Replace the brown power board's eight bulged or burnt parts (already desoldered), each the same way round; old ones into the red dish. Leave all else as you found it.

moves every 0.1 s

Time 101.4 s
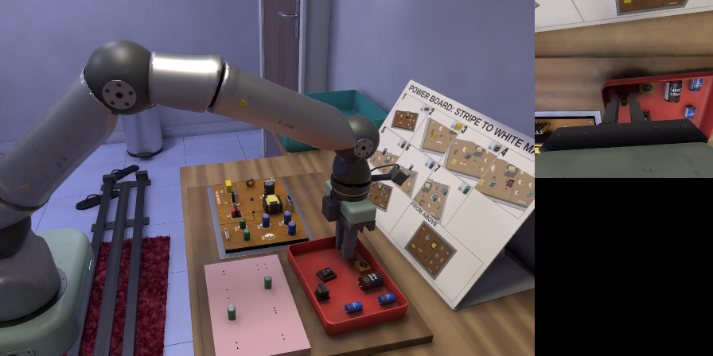C530 R533631416500600500529500404024e449542400

R500499500
R500494500
R500486500
R499475500
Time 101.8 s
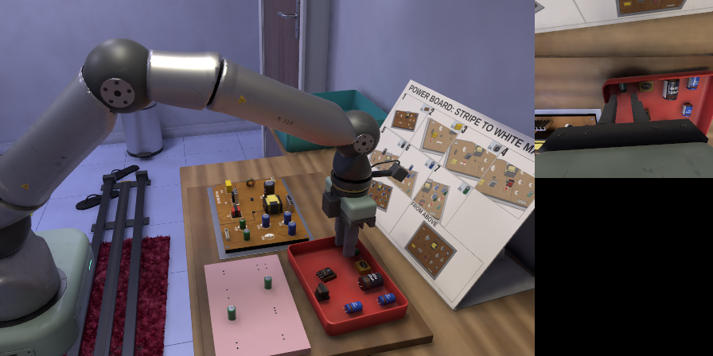C530 R533628416500600500529500404024e448541400

R496467498
R485469490500501500500
R473477483500502500500
R464487478500502500500
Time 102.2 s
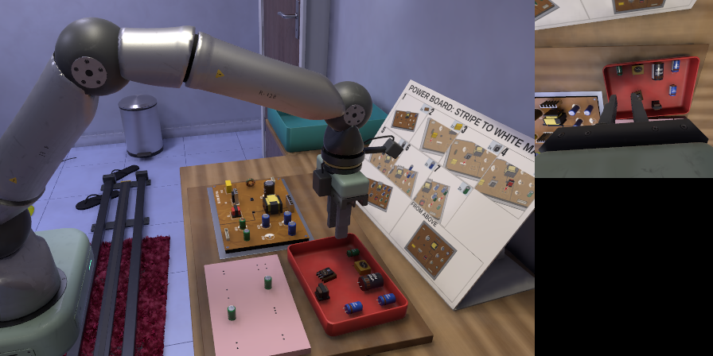C530 R526616411500600500528500404024e439533399

R460496475500503500500
R458500474500503501500
R457501475500503501500
R461503477
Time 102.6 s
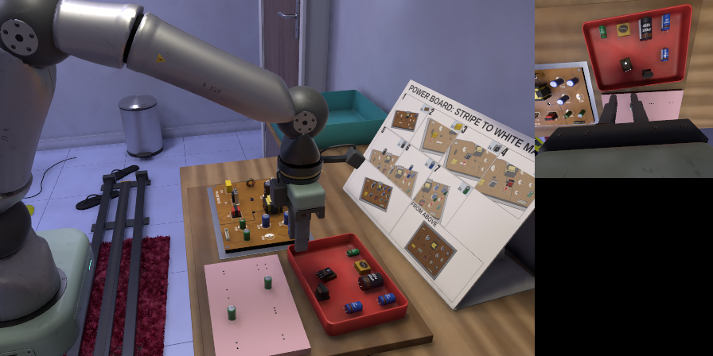C530 R510615402500600500524500403024e423523396

R467505480500502500500
R479509487
R490511493
R497509498
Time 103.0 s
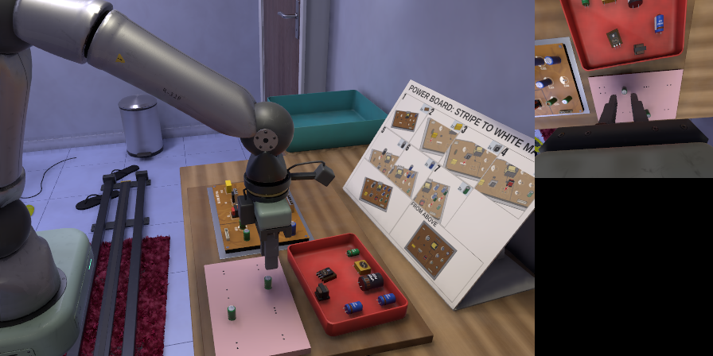C530 R498619394501600500522500402024e416519396

R499504500
R500501500
hold
hold
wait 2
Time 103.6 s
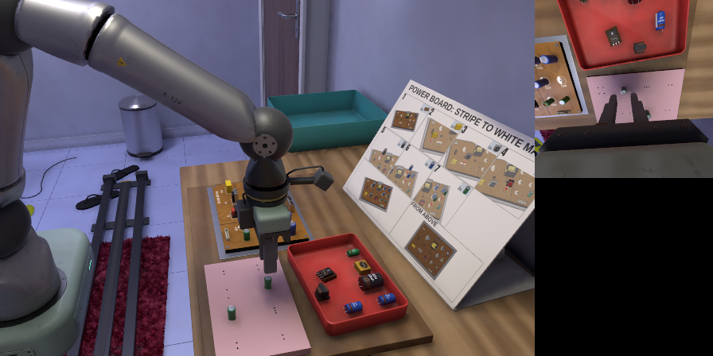C530 R497620394500600500522500402024e416520395

R500505500
R500511500
R501517500
R500519500
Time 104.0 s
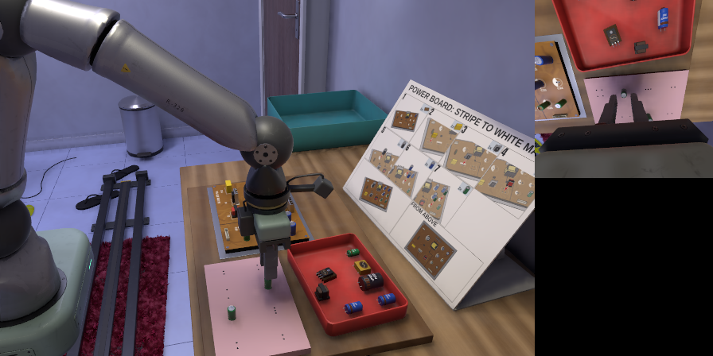C530 R497623394500600500522500402024e419521395

R500517500
R500513500e506504494
R500509500
R500505500
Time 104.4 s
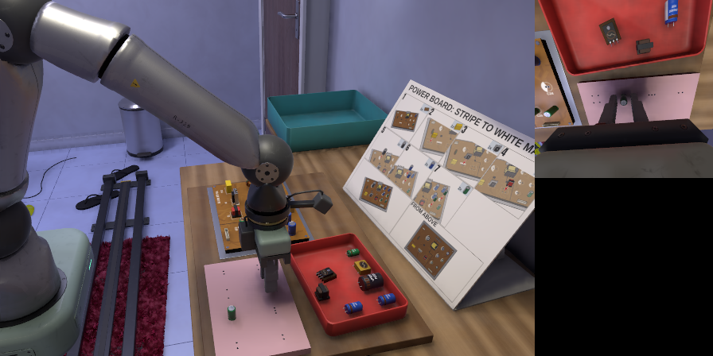C530 R497630394500600500522500402024e421522393

R500502501
R500501500
R500500500500500500486
R500500500
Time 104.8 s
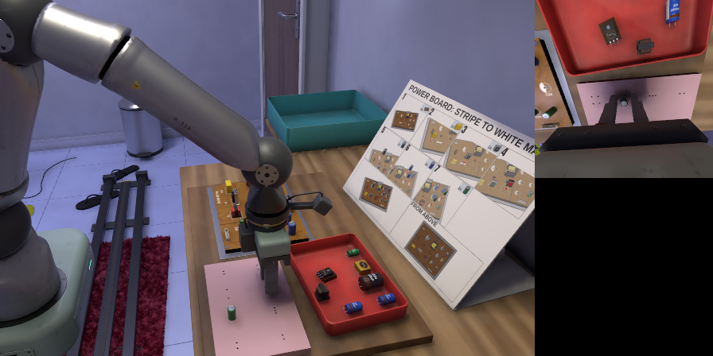C530 R497631394500600500522500402024e422522393

hold
hold
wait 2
R500494500
R500487500
